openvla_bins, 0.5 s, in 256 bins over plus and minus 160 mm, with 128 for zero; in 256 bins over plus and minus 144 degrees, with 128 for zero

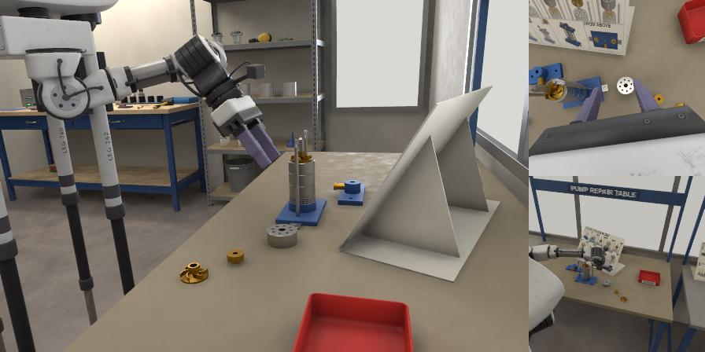R 7 -36 728, 59 81 5, -28 26 -92, 56. Base. Camera 322, -5 -96 -26

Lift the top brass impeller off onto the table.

143 103 203 128 128 128 131 128 128 128
